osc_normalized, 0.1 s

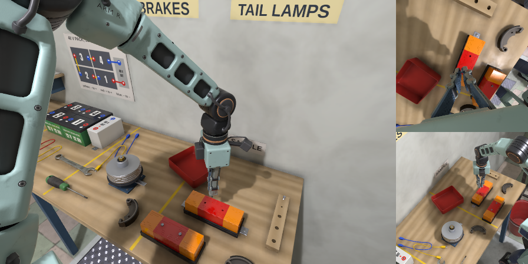R 484 73 123, 0 0 -100, -62 -78 0, 7. Camera 135 -193 608, 61 57 -55, 68 -73 -1

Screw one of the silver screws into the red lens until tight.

[-0.026, 0.024, -0.031, 0.002, -0.005, 0.016, 1.00]
